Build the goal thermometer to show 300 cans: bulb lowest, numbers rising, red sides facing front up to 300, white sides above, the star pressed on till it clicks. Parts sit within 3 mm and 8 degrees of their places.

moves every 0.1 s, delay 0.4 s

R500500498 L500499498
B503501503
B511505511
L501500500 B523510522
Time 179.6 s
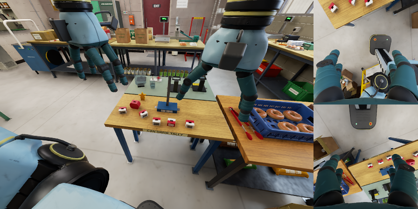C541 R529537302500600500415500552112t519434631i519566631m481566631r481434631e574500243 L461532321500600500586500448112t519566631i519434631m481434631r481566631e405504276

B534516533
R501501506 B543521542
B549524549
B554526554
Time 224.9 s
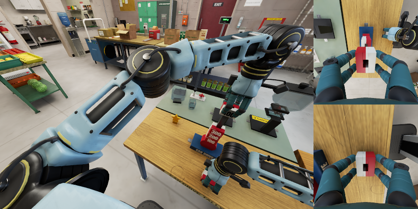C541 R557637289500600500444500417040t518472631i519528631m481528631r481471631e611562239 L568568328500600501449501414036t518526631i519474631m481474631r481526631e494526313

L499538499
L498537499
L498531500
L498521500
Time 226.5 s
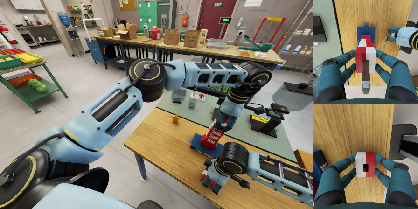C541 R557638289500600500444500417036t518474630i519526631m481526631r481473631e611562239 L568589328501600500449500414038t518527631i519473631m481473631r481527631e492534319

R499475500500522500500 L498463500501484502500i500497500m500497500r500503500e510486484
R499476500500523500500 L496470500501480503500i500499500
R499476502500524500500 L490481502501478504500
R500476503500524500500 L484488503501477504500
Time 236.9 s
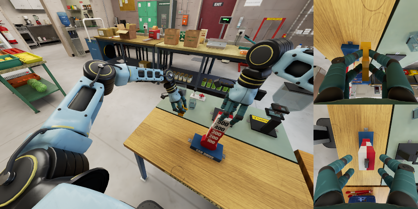C541 R568574327499600501550500587059t518463631i519538631m481538631r481464631e594530255 L536608368548585477543500590007t519512630i519489631m481489631r481511631e450539335

R529529450 L527448465500502500500t500483492i500526485m500526485r500474485
R527533451 L528450464500503500500
R527534451e528518453 L529454462t500480490i500530482m500530482r500471482e524479486
R526534452 L531458459500502499500t500478489i500533479m500533479r500468479e526480485
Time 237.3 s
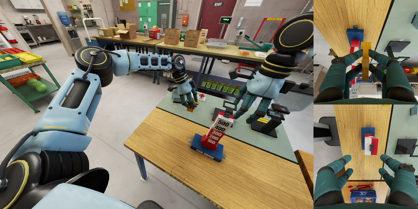C541 R573563318499600502550499587063t518461630i519540631m481540631r481461631e600526247 L545586357547585476546500589007t519511630i519489631m481489631r481511631e453530332

R524531455 L531468458500502499500t500476486i500536475m500536475r500465475e526484485
R521528460 L530477461e526489487
R517522468 L525488468499502500500t500478488i500533479m500533479r500468479e523494489
R512517476499501499500 L519495475t500483492i500526485m500526485r500474485
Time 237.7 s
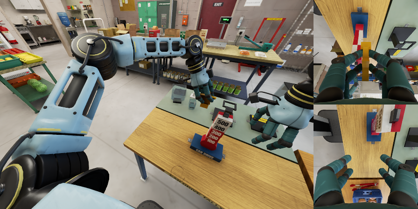C541 R583573301499600501551499586063t518461630i519540631m481540631r481461631e612533230 L555568345546585475548500588007t519512630i519489631m481489631r481511631e459521328

R506510486 L510499485
L503500493500500499500
R499500498 L499500498
hold
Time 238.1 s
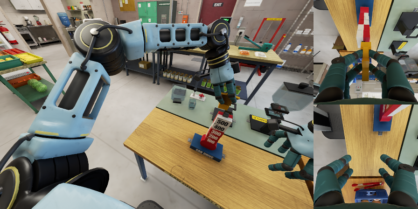C541 R591583287499600501551499586063t518461630i519540631m481540631r481461631e617539215 L565559331546585474550500587007t519511630i519489631m481489631r481511631e467516323

hold
hold
hold
R498499500 L498500500
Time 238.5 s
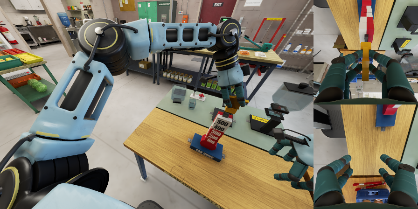C541 R593586284500600501551499586063t518461630i519540631m481540631r481461631e618540211 L568559327546585473551500586007t519512630i519489631m481489631r481511631e469516322

R498499501 L497500501
hold
hold
hold
hold
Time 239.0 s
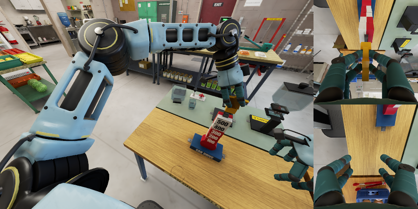C541 R593586284500600500551500586063t518461630i519540631m481540631r481461631e618540211 L568559327546585473551500586007t519512630i519489631m481489631r481511631e469516322

L498500500
L498503500500500501500
L499505500
L499506500500501502500
L499506500
L499507499
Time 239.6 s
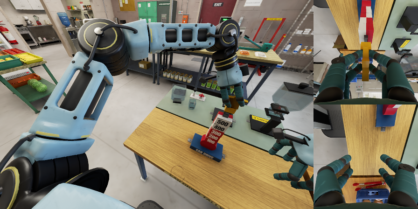C541 R593586284500600500551500586063t518461630i519540631m481540631r481461631e618540212 L568559328546585473551500586007t519512630i519489631m481489631r481511631e469516322

L498507499
L498507499
L498506500
L499506500
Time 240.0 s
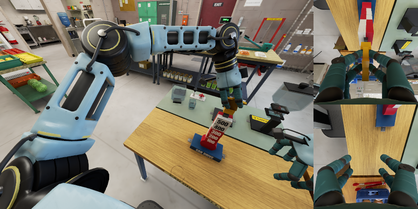C541 R593586284500600500551500586063t518461630i519540631m481540631r481461631e618540212 L568561328544586473551501586007t519512630i519489631m481489631r481511631e470517322

L499506499
L499506499
L498507499
L498507499
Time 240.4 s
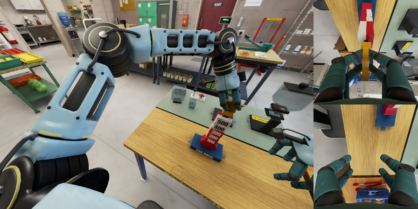C541 R593586284500600500551500586063t518461630i519540631m481540631r481461631e618540212 L568564328544586473551501586007t519512630i519489631m481489631r481511631e470517323

L498507499
L498507500
L499509500t500480490i500530482m500530481r500470482
L499511500t500478489i500533479m500533478r500467479
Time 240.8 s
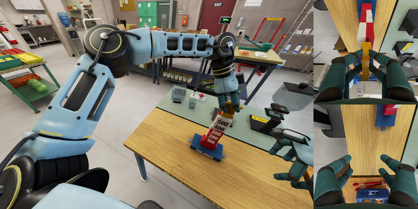C541 R593586284500600500551500586063t518461630i519540631m481540631r481461631e618540212 L568567328544586473551501586007t519512630i519489631m481489631r481511631e470518323

L499514500t500475486i500536475m500536475r500465475
R499500501 L499516500
L499518500
L499520500
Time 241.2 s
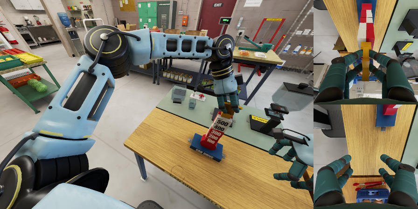C541 R593586284500600501551499586063t518461630i519540631m481540631r481461631e618540212 L568567328545585473551500586007t518512630i519489631m481489631r481511631e470519324

L500500501500500500500
hold
hold
L499501500500500500500
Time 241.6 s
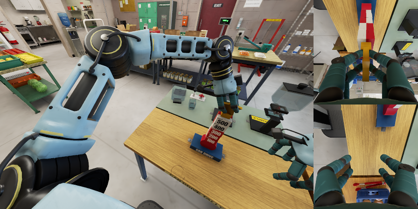C541 R593586285500600501551499586063t518461630i519540631m481540631r481461631e618541213 L569567329545585474551500586007t518512630i519489631m481489631r481511631e470519325

R499499499 L499501500500500500500
hold
L499500500
L499499500500500500500
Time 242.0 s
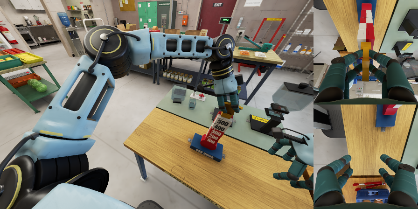C541 R593586284500600500551500586063t518461630i519540631m481540631r481461631e618540212 L568567328545585473551500586007t518512630i519489631m481489631r481511630e470519324

L499498500
hold
Lt500478488i500533479m500533479r500468479
Lt500475486i500536475m500535475r500465476
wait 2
L498498500t500482491i500527485m500527485r500474485
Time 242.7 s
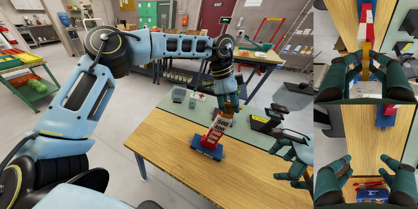C541 R593586284500600500551500586063t518461630i519540631m481540631r481461631e618540212 L568567328544585473551501586007t518512630i519489631m481489631r481511631e470519324

Lt500495498i500508497m500508497r500492497
L497498501t500501500i500499500m500499500r500501500
L496498501t500504500i500496500m500497500r500503500
Lt500506500i500494500m500495500r500506500
L495498502t500513500i500487499m500487499r500514499
L488498505t500510501i500490500m500489500r500511500
L479497511m500493500
L466497519
L457496525500500499500
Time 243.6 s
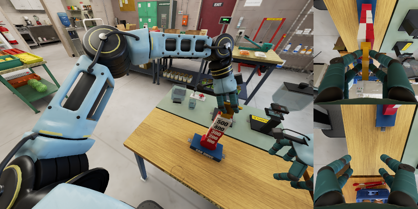C541 R593586284500600501551500586063t518461630i519540631m481540631r481461631e618540212 L568567328544585473551501586015t518515630i519485631m481485631r481514631e469519324

L456492525
L462488522
L474483515
L484480509e493495497
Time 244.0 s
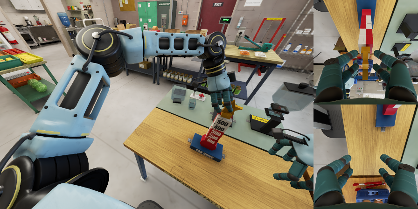C541 R593586284500600501551500586063t518461630i519540631m481540631r481461631e618540212 L562566332544585473551501586034t518525631i519475631m481475631r481525631e463518326

L493485503e499494497
L497492500
hold
hold
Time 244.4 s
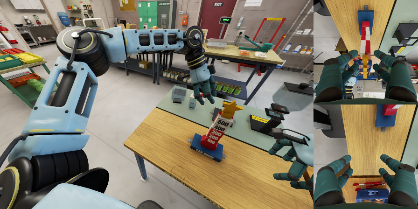C541 R593586284500600500551500586063t518461630i519540631m481540631r481461631e618540212 L549562340546585473551500586034t518525631i519475631m481475631r481525631e452519327

hold
hold
hold
hold
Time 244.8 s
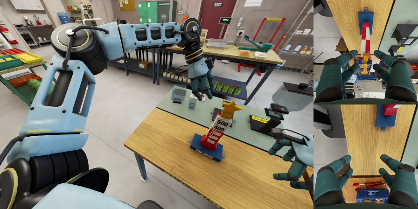C541 R593587284500600500551500586063t518461630i519540631m481540631r481461631e618540212 L547559341545585473551500586034t518525631i519475631m481475631r481525631e451518327

hold
hold
hold
hold
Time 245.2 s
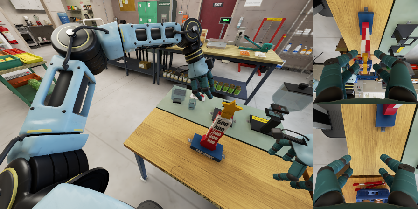C541 R593587284500600500551500586063t518461630i519540631m481540631r481461631e618540212 L547559341545585473551500586034t518525631i519475631m481475631r481525631e452518326

hold
hold
hold
hold
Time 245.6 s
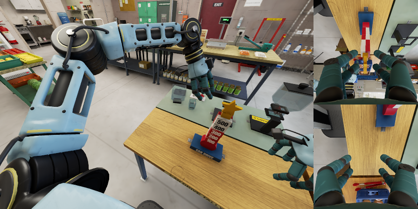C541 R593587284500600500551500586063t518461630i519540631m481540631r481461631e618540212 L547559341545585473551500586034t518525631i519475631m481475631r481525631e452518326

done
